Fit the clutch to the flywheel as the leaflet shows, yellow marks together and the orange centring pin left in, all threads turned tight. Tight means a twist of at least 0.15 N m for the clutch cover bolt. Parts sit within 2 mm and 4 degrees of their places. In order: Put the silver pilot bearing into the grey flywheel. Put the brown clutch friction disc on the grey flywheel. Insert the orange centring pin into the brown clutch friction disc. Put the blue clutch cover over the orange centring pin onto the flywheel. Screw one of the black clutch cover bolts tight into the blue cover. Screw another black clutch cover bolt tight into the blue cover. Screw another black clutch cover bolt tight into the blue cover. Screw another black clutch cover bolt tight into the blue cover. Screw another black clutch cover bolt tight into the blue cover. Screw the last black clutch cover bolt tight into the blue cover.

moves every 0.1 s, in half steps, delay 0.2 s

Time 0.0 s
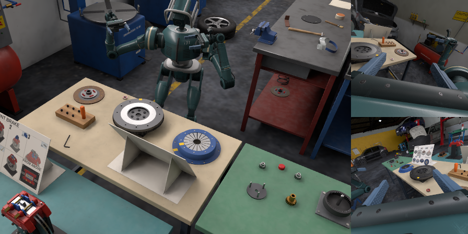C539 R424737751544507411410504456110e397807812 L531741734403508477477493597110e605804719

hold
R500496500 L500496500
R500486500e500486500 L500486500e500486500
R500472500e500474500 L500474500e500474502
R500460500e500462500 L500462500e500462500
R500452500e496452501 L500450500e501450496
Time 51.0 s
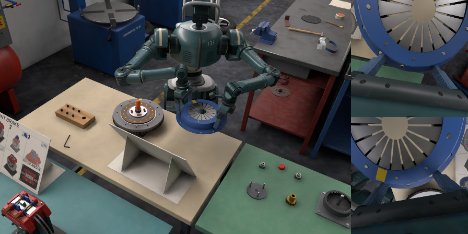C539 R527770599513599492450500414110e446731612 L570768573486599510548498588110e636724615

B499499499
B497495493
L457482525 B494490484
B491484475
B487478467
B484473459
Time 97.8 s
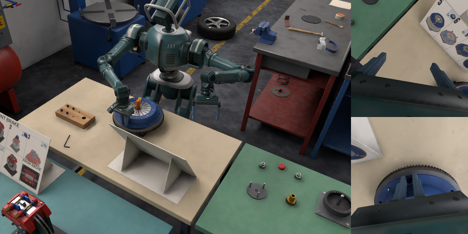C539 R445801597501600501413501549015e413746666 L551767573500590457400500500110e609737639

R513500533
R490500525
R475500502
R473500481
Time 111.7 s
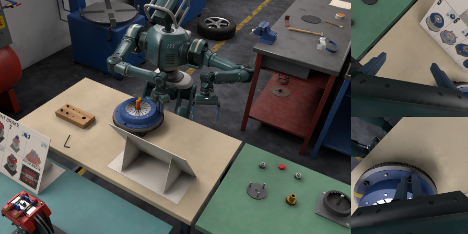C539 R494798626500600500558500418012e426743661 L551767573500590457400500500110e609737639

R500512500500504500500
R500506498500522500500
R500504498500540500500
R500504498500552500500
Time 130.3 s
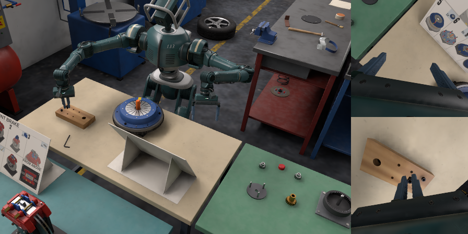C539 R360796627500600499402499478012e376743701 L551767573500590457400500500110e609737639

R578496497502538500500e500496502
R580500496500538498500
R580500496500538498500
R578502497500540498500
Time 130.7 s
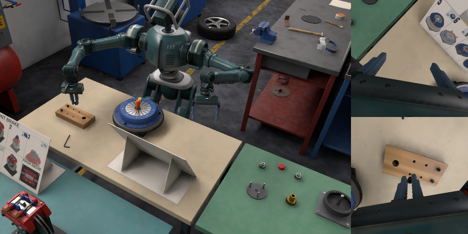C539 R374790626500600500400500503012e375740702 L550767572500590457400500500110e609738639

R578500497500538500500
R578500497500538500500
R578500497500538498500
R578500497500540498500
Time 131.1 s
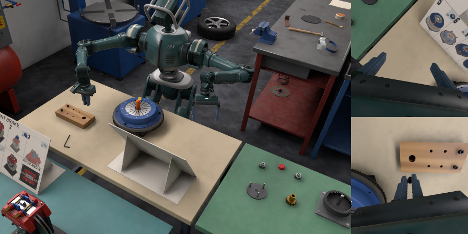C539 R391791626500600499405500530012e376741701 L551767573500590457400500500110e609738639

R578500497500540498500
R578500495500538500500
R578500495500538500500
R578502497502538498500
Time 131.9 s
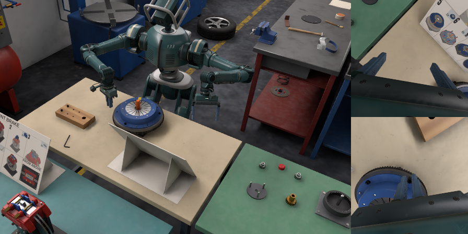C539 R423791624500600499435500576012e383742690 L551767573500590457400500500110e609738639

R510522500
hold
hold
hold
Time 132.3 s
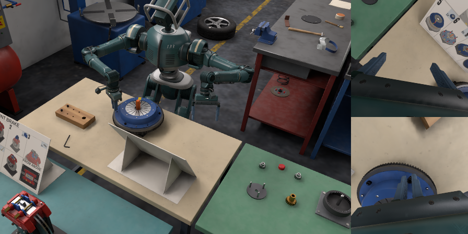C539 R429796624501600500442501582012e385745687 L550767573500590457400500500110e609738639

R506506503500500502500
R509514506
R507518505
R504514503
R500514500
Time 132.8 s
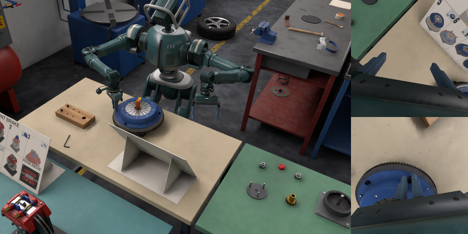C539 R429797625500600499442500582012e385745687 L551767573500590457400500500110e609738639

R500512500502504500500
R500508502502522500500
R498504502500540502500
R498502502500552500500
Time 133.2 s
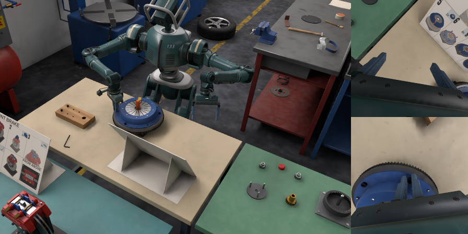C539 R430800625500600500443500582012e386747687 L551767573500590457400500500110e609738639

R497502504500556500500
R499502504500558500500
R499502504500554500500
R500502502500534500500
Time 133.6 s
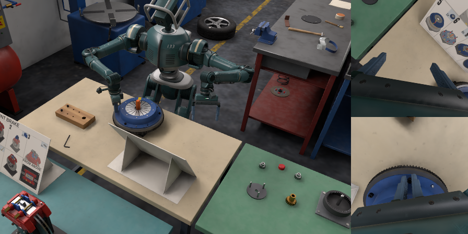C539 R430800626500600500474500597012e385747687 L551767573500590457400500500110e609737639

R500502502500514500500
hold
hold
R493500493500498500510
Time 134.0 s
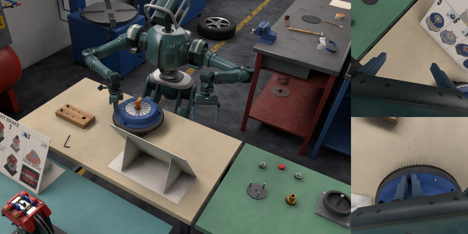C539 R430800626500600500500500600012e385748688 L551767573500590457400500500110e609738639

R491498484500498500503
R511498486
R532498489
R533498506e505494493
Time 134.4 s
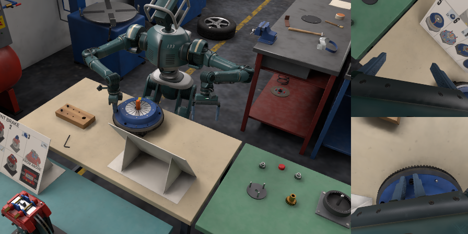C539 R429800625500600501500499600017e386748687 L551767573500590457400500500110e609738639

R513498520
R486498522
R469500513
R468500496
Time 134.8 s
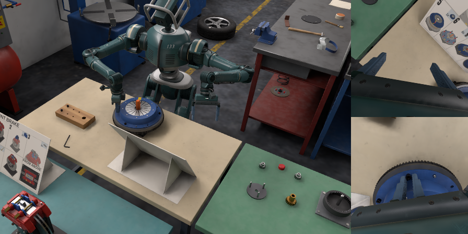C539 R432800626499600500500500600017e386747687 L551768572500591458400500500110e609737639

R487500481
R518500479
R539498488
R535498506
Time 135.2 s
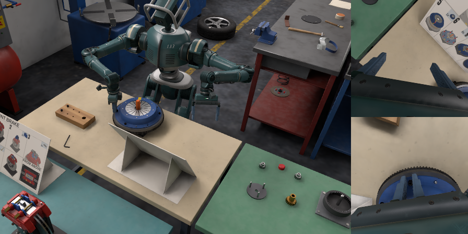C539 R428800625500600500500500600016e385747688 L550767573500590457400500500110e609737639

R515498521
R486498522
R469498513
R470498497
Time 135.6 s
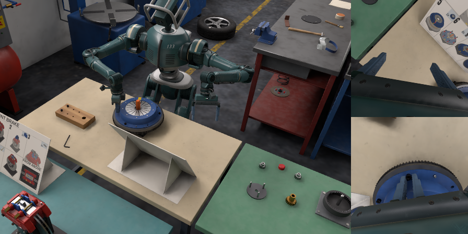C539 R432800626499600500500500600017e386747687 L551768572500591458400500500110e609737639

R487500481
R516500480
R537500488
R535500506
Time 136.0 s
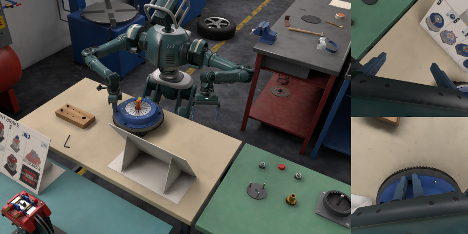C539 R428800625500600500500500600016e385747688 L550767573500590457400500500110e609737639

R515500521
R486500522
R469500513
R468500496
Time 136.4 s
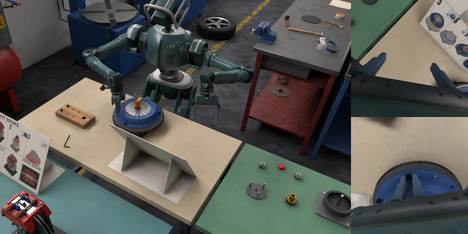C539 R432800626499600500500500600016e386748687 L551768572500591458400500500110e609737639

R485502481
R516502480
R537500488
R535500506
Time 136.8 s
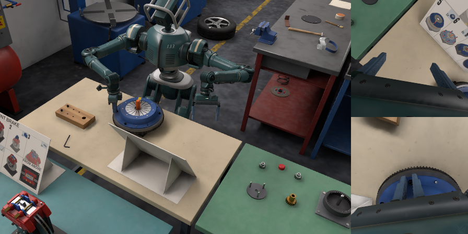C539 R428800625500600500500500600016e385748688 L550767573500590457400500500110e609737639

R515498521
R486498522
R471500515
R477500504
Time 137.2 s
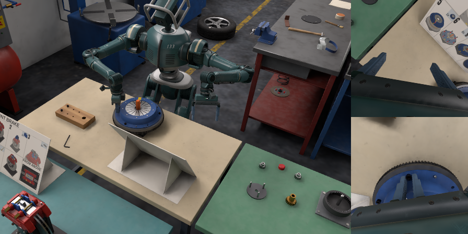C539 R432801626499600500500500600016e386748687 L550768572500591458400500500110e609737639

R497502495
R509502495
R507500497
hold
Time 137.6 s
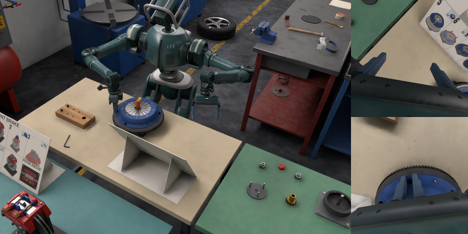C539 R429801626500600499500501600015e385748688 L550767573500590457400500500110e609737639

hold
R492500490
R489500484
R507500485
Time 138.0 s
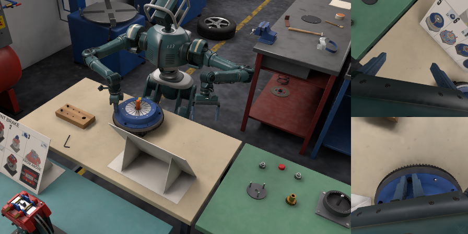C539 R430801626500600500500500600015e385748687 L550767573500590457400500500110e609737639

R526500490
R532500505
R515498521
R486500522
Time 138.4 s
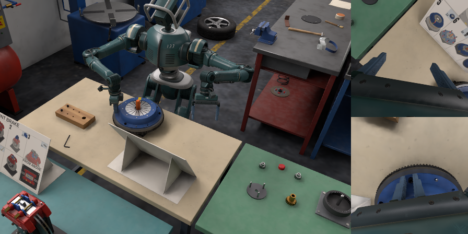C539 R431801625500600502500498600017e387748686 L550767573500590457400500500110e609737639

R469500513
R468500496
R487500481
R518500479e519490475
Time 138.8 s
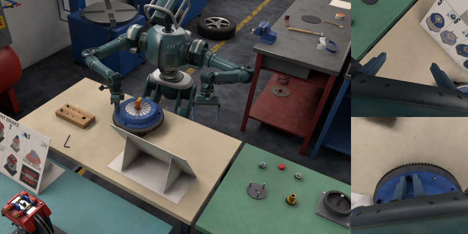C539 R430801626500600498499502600017e384748689 L551768572500591458400500500110e609737639

R537500488e518494477
R535500506
R515500521
R486500522
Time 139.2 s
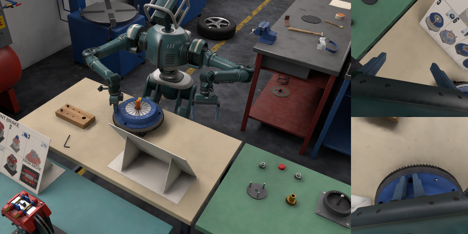C539 R431801625499600501499499600017e387747686 L550767573500590457400500500110e609737639

R469500513
R468500496
R487502481
R518502481
